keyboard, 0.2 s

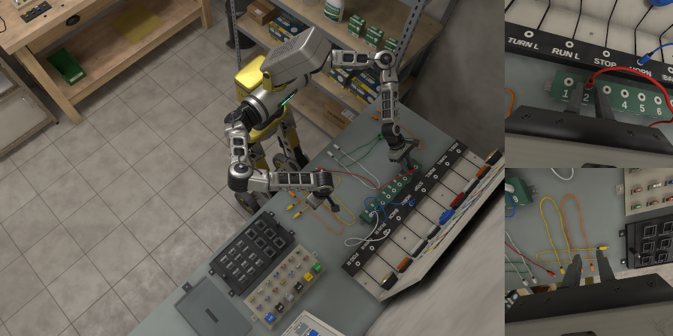R 190 1442 553, 0 100 0, -71 0 -71, 28. L 617 1564 763, 49 71 -50, -71 0 -70, 22. Base. Camera 2469, -4 89 44, 100 5 0

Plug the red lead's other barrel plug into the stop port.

L> a16 r24 w17
